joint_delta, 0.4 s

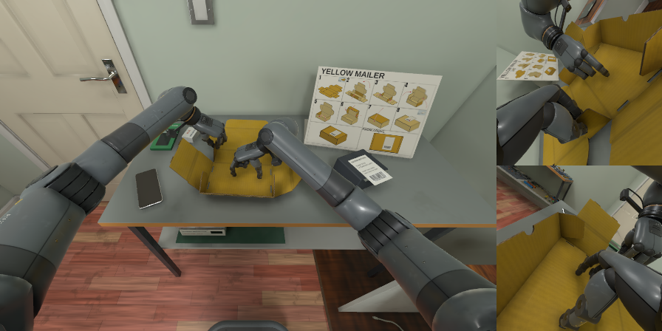R joints 42 22 -36 85 65 -73 -35, 594 10 18, 1 3 -100, 18 98 3, 52, tips 19 -5 123, 27 84 126, 6 44 74, -13 40 65. L joints 59 37 -44 64 91 -69 -73, 701 122 59, 26 -1 -96, 7 100 1, 0, tips 17 -37 124, 24 -52 125, 6 -53 124, -13 -40 66. Torso joints 621. Base. Head 0 47. Camera 125 -2 556, 68 0 -73, 0 -100 0

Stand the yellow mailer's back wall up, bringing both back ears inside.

R497493487480496508487499t498505501i501509500m500500500r500500500 L492534489556514506529500t502486495i499509497m500505497r500500496 T498 B500500500
